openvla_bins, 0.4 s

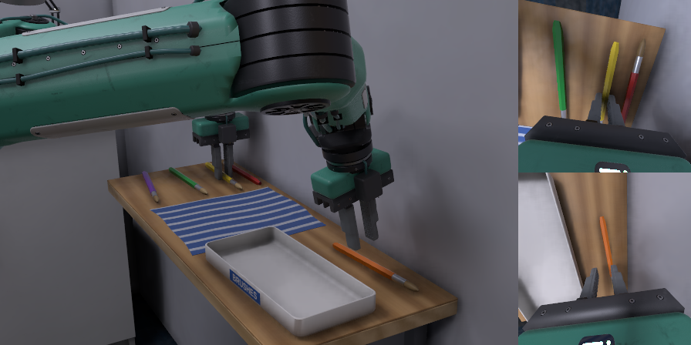R 152 93 1005, 21 89 42, 82 -39 41, 24. L -76 0 1450, 4 94 33, 90 -18 40, 12. Base. Camera 477, -3 -95 -32

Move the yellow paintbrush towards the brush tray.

128 128 128 128 128 128 56 129 117 93 128 128 128 18 128 128 128
